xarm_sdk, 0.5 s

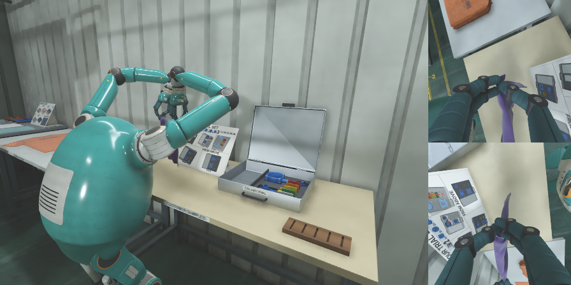R 370 -61 329, 17 14 -98, -94 32 -12, 0, tips 0 -6 146, 12 0 145, -12 7 147. L 443 155 332, -6 43 -90, 90 -37 -23, 0, tips 0 6 143, 12 -7 145, -12 -7 145. Base. Camera -502 -842 511, 81 53 -25, 55 -84 1
right.set_servo_cartesian([369.9, -61.0, 329.4, -172.9, 10.6, -107.6])
right.set_gripper_position(0)
right.move_thumb(0.0, -6.2, 145.8)
right.move_index(11.5, -0.2, 145.3)
right.move_middle(-11.5, 7.0, 147.4)
left.set_servo_cartesian([442.6, 155.0, 332.2, -165.5, -21.1, 62.2])
left.set_gripper_position(0)
left.move_thumb(0.0, 6.4, 143.0)
left.move_index(11.5, -6.8, 144.6)
left.move_middle(-11.5, -7.1, 144.8)
base.move(0.0, 0.0, 0.0)

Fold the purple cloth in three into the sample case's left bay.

right.set_servo_cartesian([368.4, -47.5, 349.4, -172.2, 11.7, -107.8])
right.move_thumb(0.0, 4.1, 141.0)
right.move_index(11.5, -3.5, 143.7)
right.move_middle(-11.5, -1.3, 144.1)
left.set_servo_cartesian([441.8, 175.5, 352.3, -163.6, -23.6, 63.1])
left.set_gripper_position(1)
left.move_thumb(0.0, 3.9, 141.8)
left.move_index(11.5, -4.2, 143.6)
left.move_middle(-11.5, -4.2, 143.7)
base.move(0.0, 0.1, 0.0)
